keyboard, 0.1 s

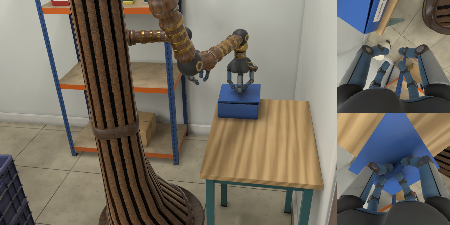R 316 933 1812, 2 100 -5, -98 3 21, 14, tips 0 -15 178, 40 0 178, 0 19 178, -44 0 179. L 108 926 1952, 25 96 11, -38 21 -90, 45, tips 0 32 179, 32 0 179, 0 -32 179, -32 0 179. Base. Camera 1054, -3 50 86, 100 7 0

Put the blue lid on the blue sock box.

R> a1 w2 x14 thumb -1 -1 1 index 0 -1 1
